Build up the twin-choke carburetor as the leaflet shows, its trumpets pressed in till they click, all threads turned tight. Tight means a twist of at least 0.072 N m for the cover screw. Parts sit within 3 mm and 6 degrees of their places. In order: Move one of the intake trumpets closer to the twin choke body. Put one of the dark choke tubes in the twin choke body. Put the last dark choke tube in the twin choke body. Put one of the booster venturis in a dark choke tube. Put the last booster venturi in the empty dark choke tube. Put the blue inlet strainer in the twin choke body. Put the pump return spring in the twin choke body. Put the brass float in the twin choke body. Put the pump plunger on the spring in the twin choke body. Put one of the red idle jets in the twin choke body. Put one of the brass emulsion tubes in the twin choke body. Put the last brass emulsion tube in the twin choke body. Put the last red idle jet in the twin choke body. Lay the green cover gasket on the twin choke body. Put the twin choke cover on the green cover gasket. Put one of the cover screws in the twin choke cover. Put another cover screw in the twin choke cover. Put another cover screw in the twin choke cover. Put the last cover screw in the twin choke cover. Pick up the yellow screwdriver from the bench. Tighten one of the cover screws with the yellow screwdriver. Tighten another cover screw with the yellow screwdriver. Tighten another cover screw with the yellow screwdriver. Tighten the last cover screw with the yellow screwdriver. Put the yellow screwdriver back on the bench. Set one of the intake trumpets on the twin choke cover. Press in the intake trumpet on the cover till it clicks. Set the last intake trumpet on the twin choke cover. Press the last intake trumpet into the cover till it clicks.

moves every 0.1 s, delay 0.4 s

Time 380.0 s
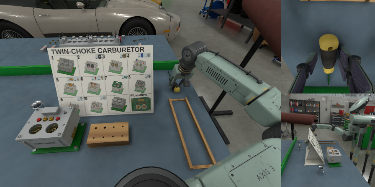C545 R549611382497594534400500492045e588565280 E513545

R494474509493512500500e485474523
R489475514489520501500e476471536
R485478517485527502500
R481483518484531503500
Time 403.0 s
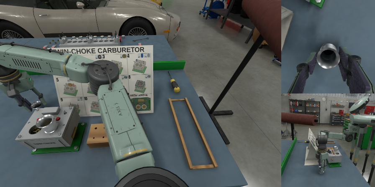C545 R382604339500600500414500449045e470561329 E513545

R500485500
R501475499500498500500
R502469497500496500500
R505461493500495500500e500479494
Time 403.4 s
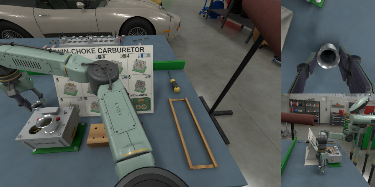C545 R382604339500600500414500449045e470560329 E513545

R510456488500494499500e504477494
R515455481500494500500e508476496
R519459476500494500500e513479498
R524467472500493499500e517484500
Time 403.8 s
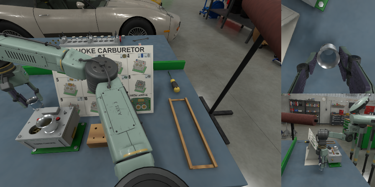C545 R383592338500600500416500446045e469554327 E513545

R527473467499493499500e520486501
R530479464499494499500
R532483462499494499500
R530486464499494500500
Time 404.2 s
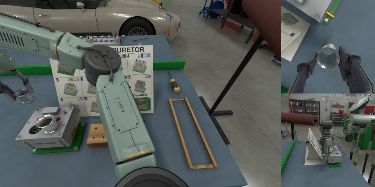C545 R390574329499600501421500438045e475545326 E513545

R527488466499494500500
R524491470499495499500
R520496476499496499500
R514506483499497499500
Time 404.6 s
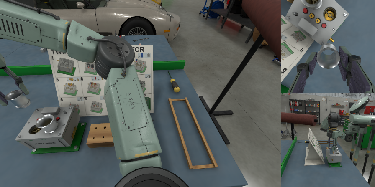C545 R402565314499600501428500431045e484541328 E513545

R509516488499497499500e508505504
R504522494500497500500e510501502
R501524498500497500500e512498501
R500520500e508500501
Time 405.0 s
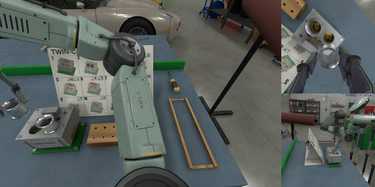C545 R412562302500600500433500426045e489541329 E513545

R500513501e505503502
R500507500
R500502500
hold
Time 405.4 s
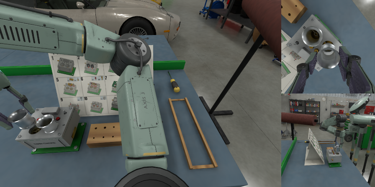C545 R414570300500600500436500423045e493541329 E513545

hold
R500500500500499500500
hold
R500501500
